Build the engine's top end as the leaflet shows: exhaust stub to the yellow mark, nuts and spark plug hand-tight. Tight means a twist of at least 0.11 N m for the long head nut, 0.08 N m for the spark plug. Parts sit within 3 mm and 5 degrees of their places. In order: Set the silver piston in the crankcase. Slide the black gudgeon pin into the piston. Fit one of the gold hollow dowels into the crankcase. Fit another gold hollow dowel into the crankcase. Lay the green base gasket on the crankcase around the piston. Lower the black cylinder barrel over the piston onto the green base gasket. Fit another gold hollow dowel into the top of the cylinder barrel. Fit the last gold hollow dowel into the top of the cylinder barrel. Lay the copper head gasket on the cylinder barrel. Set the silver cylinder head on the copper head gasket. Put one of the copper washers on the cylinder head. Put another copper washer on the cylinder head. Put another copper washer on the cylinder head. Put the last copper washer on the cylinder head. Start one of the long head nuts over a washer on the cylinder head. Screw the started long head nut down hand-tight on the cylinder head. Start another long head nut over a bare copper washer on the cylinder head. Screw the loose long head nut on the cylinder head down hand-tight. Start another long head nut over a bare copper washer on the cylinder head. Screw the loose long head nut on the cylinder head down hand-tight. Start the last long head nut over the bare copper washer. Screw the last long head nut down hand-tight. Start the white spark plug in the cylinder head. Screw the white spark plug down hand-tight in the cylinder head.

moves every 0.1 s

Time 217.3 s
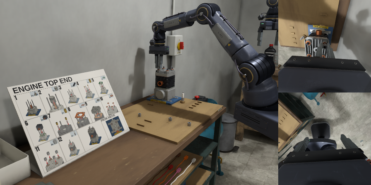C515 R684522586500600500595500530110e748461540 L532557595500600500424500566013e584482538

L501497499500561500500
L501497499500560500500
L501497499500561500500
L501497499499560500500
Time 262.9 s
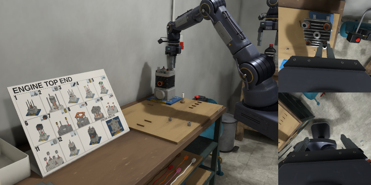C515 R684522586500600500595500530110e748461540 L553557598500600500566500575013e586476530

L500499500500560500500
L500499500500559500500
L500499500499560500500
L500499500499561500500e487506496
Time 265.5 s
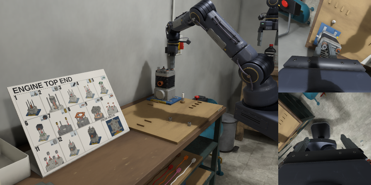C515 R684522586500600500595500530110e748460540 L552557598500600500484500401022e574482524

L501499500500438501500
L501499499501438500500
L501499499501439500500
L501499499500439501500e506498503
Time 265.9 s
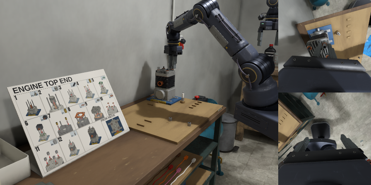C515 R684522586500600500595500530110e748460540 L552557598500600500566500425022e578479526

L501499499500439501500
L500499499500439500500
L501499499500439500500
L501500499500439500500
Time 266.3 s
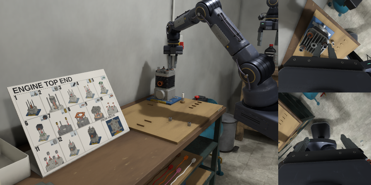C515 R684522586500600500595500530110e748461540 L552557598500600500600500503022e581478528

L501500499500439500500
L501499499500439500500
L501499499500438501500
L501499499501438501500
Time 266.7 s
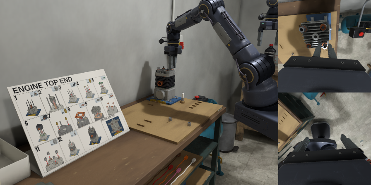C515 R684522586500600500595500530110e748461540 L552557598500600499562501578022e585477530

L501499499501438501500
L500499499500439500500
L501499499500439500500
L501499499500439500500
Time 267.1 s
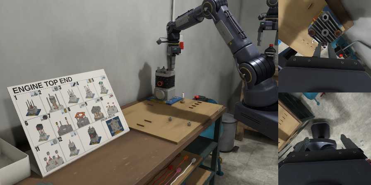C515 R684522586500600500595500530110e748461540 L553557598500600500480500598022e589475532

L501499499501439500500
L500499499501438501500
L501499499500438501500
L501499499500444500478
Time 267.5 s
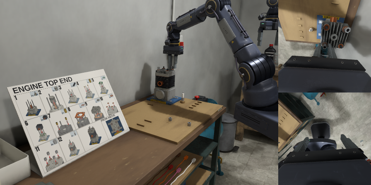C515 R684522586500600500595500530110e748461540 L553557598500600500412500548022e594474535

L501500500500462500500
L500500499500485500500
hold
hold
hold
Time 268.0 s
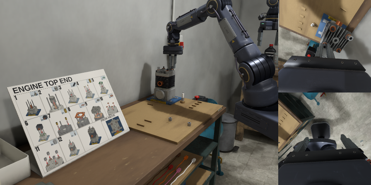C515 R684522586500600500595500530110e748461540 L553557598500600500404500527013e595474537

L500499499500525500500
L501499499500549500500
L500499499500561500500
L500499499500563500500
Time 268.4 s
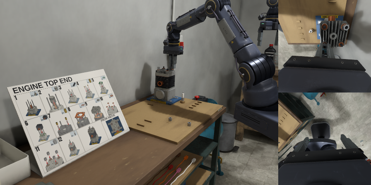C515 R684522586500600500595500530110e748461540 L553557598500600500432500574013e593475535

L500499499500562500500
L500499499500562499500
L500499499500562499500
L500499499500563500500
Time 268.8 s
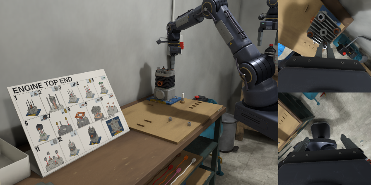C515 R684522586500600500595500530110e748461540 L553557598500600500515500599013e588475532

L500499499500561500500
L500499499500559500500e487505495
L500499500500547500500
L500499500500531500500
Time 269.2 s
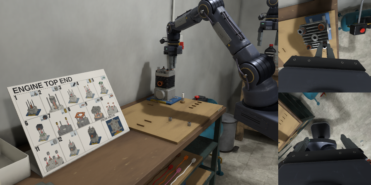C515 R684522586500600500595500530110e748461540 L553557598500600500581500559013e584477529

L500499500500522500500
L500499500500521500500
L500499500500520500500
L500499500500523500500
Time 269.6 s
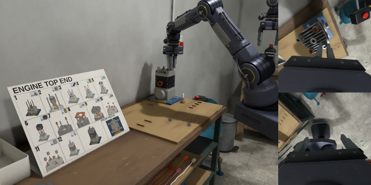C515 R684522586500600500595500530110e748461540 L553557598500600500595500531013e583477528

L500499500500537500500
L500499500500552500500
L501499500500560500500
L501499500500562500500
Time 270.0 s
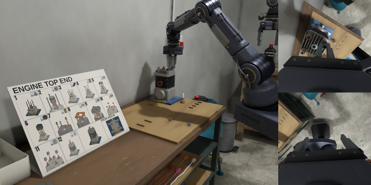C515 R684522586500600500595500530110e748461540 L552557598500600500594500466013e580478527

L501499500500563500500
L501499500500562500500
L501499500499562500500
L501499500499563500500
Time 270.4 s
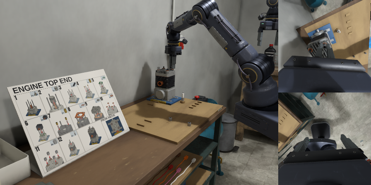C515 R684522586500600500595500530110e748461540 L552557598500600500534500406013e577480525

L501499500500563500500
L501499499500563499500
L501499499500563499500
L501498499500558500510
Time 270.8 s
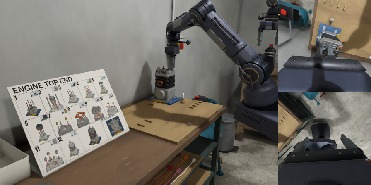C515 R684522586500600500595500530110e748461540 L552557598500600500448500414013e573483524

L501499499500539500509
hold
hold
L501499499500500500500
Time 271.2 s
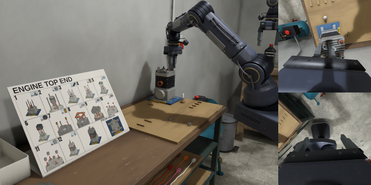C515 R684522586500600500595500530110e748461540 L552557598500600500423500437022e572484523

hold
hold
hold
L501499499500476500500e500500502
L501499499500451500500
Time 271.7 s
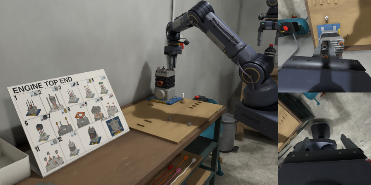C515 R684522586500600500595500530110e748461540 L552557598500600500438500422022e572484523

L501499499500439500500
L501499499500439500500
L501499499500438501500
L501499499500439501500
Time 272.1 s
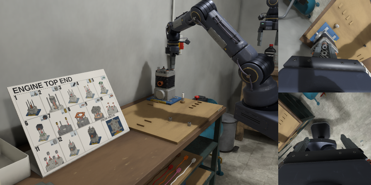C515 R684522586500600500595500530110e748461540 L552557598500600499519500402022e575481525

L501499499500439500500
L501499499501438500500
L501498499501439501500
L501498499500439501500
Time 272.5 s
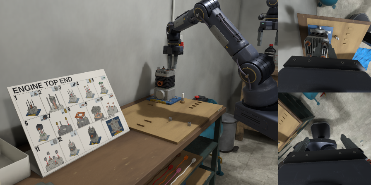C515 R684522586500600500595500530110e748461540 L553557598500600500588500452022e579479526

L501499499500438500500
L500500500500438500500
L500500499500438500500
L501499499500439500500
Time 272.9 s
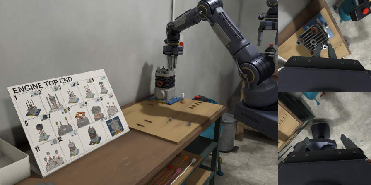C515 R684522586500600500595500530110e748461540 L552557598500600500593500536022e583477529

L501499499500438500500
L501499499500439501500e507498504
L501499499500438501500
L501499499501438500500
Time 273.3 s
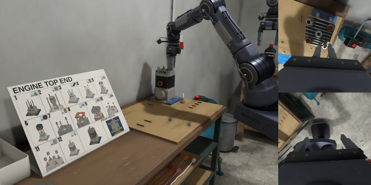C515 R684522586500600500595500530110e748461540 L552557598500600499532501595022e586476531

L501499499501439500500
L501499499500438500500
L501499499500439500500
L500499499500438501500
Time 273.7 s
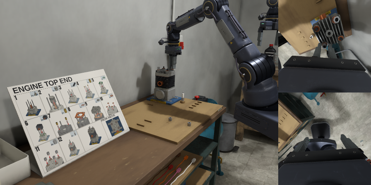C515 R684522586500600500595500530110e748461540 L553557598500600500448500585022e591475533

L500499499500439501500
L501499499500443501478
L501500499500463500500
L501500499500484500500
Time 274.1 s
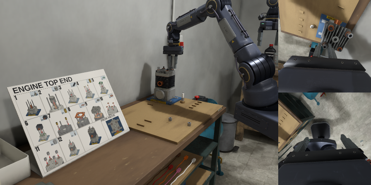C515 R684522586500600500595500530110e748461540 L553557598500600499407500536018e595474536

hold
hold
hold
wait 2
L501499499501522500500
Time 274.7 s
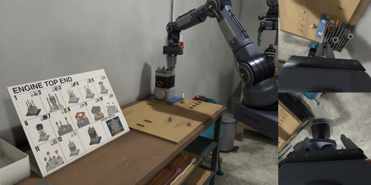C515 R684522586500600500595500530110e748461540 L552557598500600499407500537013e595474536

L501499499500545500500
L501499499500556500500
L501499499500556500500
L501499499500556499500
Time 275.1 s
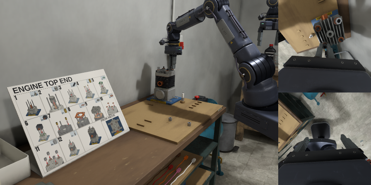C515 R684522586500600500595500530110e748461540 L552557598499600500460500592013e591475534

L501499499500557499500
L501499499500556499500
L501499499500557500500
L501499499500558500500
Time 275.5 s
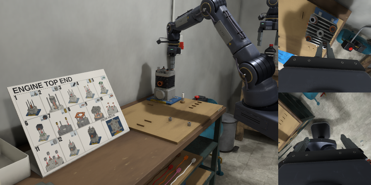C515 R684522586500600500595500530110e748461540 L552557598500600500538500593013e588475531

L501499499500557500500
L501499499499557500500
L501499499499557500500
L501499499499557500500
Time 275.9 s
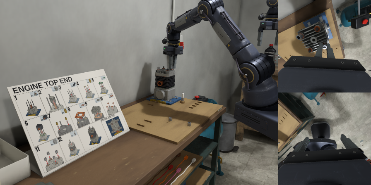C515 R684522586500600500595500530110e748461540 L552557598499600500593501536013e584477529

L501499499500557499500
L501499499499556499500
L501499499499555500500e489507496
L501499499500543500500
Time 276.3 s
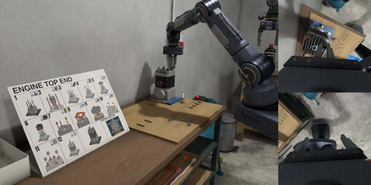C515 R684522586500600500595500530110e748461540 L553557598500600500592500461013e580478527

L501499499500532500500
L501499499500527500500
L501499499500525500500
L501499499500525500500
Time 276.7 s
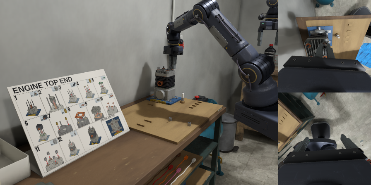C515 R684522586500600500595500530110e748461540 L553557598499600500571500429013e578480526

L501499499500524500500
L501499499500525500500
L500499499500523500500
L500499499500518500500
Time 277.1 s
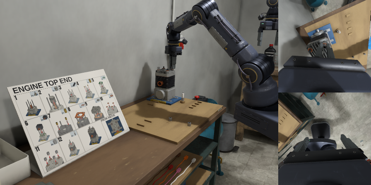C515 R684522586500600500595500530110e748461540 L553557598499600500544500410013e577480525

L500499499500512500500
L501499499500496500500
hold
hold
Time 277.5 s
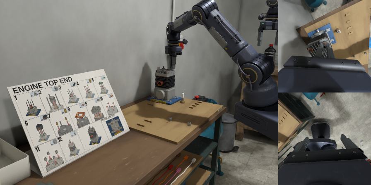C515 R684522586500600500595500530110e748461540 L553557598499600500544500410013e577480525

hold
hold
L501499499500508500500
L501499499500517500500
L501499499500522500500
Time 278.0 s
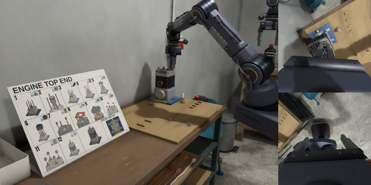C515 R684522586500600500595500530110e748461540 L553557598499600500535500406013e577480525

L501499499500522500500
L501499499500515500500
hold
hold
